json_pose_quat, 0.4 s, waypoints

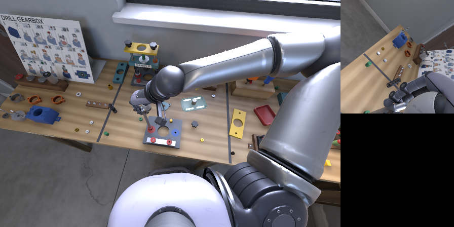R 345 66 197, 1 1 -100, 36 93 1, 3, tips 12 30 104, 21 45 105, 5 48 105, -8 36 47. Base. Head -6 63. Camera 114 -8 617, 45 -4 -89, -10 -99 0
{"arm": {"position": [0.345, 0.066, 0.197], "rotation": [0.002, 0.185, 0.983, 0.003], "gripper": 0.003, "thumb": [0.012, 0.030, 0.104], "index": [0.021, 0.045, 0.105], "middle": [0.005, 0.048, 0.105], "ring": [-0.008, 0.036, 0.047]}, "base": [0.000, 0.000, 0.000], "head": [-0.100, 1.098]}

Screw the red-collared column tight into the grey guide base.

{"arm": {"position": [0.344, 0.064, 0.194], "gripper": 0.000, "thumb": [0.012, 0.033, 0.104], "index": [0.020, 0.044, 0.106], "middle": [0.005, 0.045, 0.104], "ring": [-0.008, 0.035, 0.051]}, "head": [-0.099, 1.096]}
